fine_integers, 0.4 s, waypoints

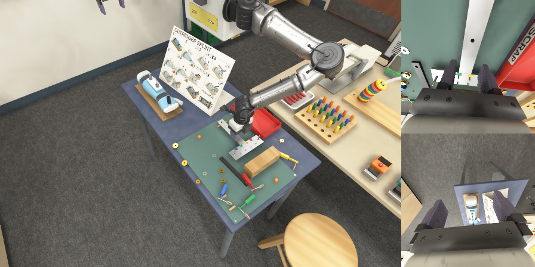R 380 -360 340, 0 0 -100, -100 -1 0, 94. L 273 475 52, 0 0 -100, -100 6 0, 46. Base. Camera 817 871 927, -38 -46 -80, -77 64 -1
37967,-35954,34045,-22333,22087,-4,9400,27337,47474,5220,-21480,22913,-27,4579,0,0,0

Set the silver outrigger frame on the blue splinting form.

37982,-35969,34055,-22332,22087,-7,9400,27424,47481,1675,-21380,23007,-27,4579,-18,1,0
